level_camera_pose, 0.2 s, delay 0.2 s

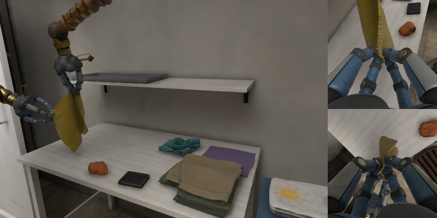R -451 169 1095, 3 96 26, -46 25 -85, 2, tips 0 -10 179, 12 3 180, 2 11 183, -13 -5 181. L -595 305 1084, 87 49 2, 26 -43 -86, 1, tips 0 12 180, 13 -2 180, 1 -9 183, -12 3 181. Base. Camera 545, -1 25 97, 100 3 0
R387542524503596526454525415002t500500500i500500500m500500500r500500500 L351576521587549502526457414001t500500500i500500500m500500500r500500500 B500500500

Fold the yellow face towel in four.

R388545521504596527446525420000t500517490i474497483m499469481r528504481 L348575521581558507530468410000t500481489i473503483m498532481r527497482
